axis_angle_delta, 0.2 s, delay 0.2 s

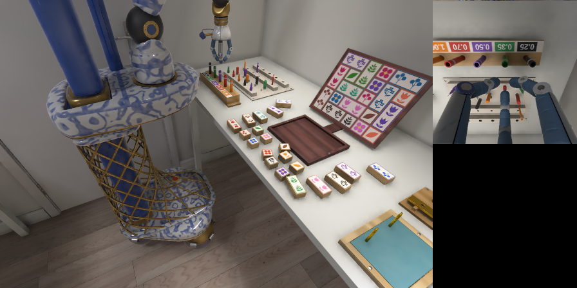R 401 159 927, 0 0 -100, 49 87 1, 20, tips 0 -19 146, 16 9 146, -15 9 146. Base. Camera -57 -796 1312, 31 69 -65, 91 -42 -2

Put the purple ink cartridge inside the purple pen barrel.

position: 10.2 -0.3 -0.6; rotation: -0.27 -0.80 -0.53 0.1; gripper: 2.2; thumb: 0.0 0.0 0.0; index: 0.0 0.0 0.0; middle: -0.2 0.1 0.1
